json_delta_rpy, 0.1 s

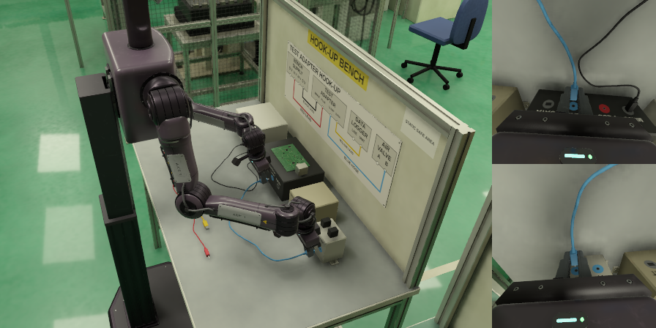R 445 -438 58, 21 0 -98, 1 100 1, 13. L 446 -41 59, 21 0 -98, -1 100 0, 13. Base. Camera -128 -1338 1237, 29 74 -61, 93 -36 0

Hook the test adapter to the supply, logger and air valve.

{"right": {"grip": 0.00}, "left": {"rotation": {"roll": 0.2, "pitch": -0.1, "yaw": -0.4}, "grip": 0.00}}
